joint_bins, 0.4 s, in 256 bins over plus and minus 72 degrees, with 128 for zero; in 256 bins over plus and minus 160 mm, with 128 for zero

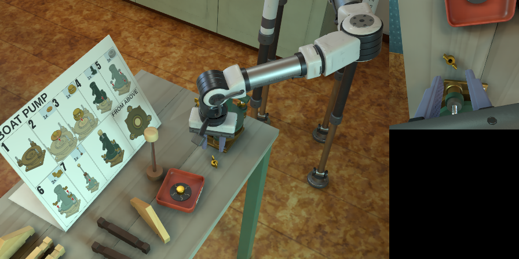R joints -23 94 100 85 80 83 -65, 762 -185 839, -11 0 -99, 9 -100 -1, 34. Torso joints 623. Camera 1557 1 1787, -65 -19 -74, -29 96 0

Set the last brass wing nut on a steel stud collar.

128 125 131 126 130 125 124 79 128
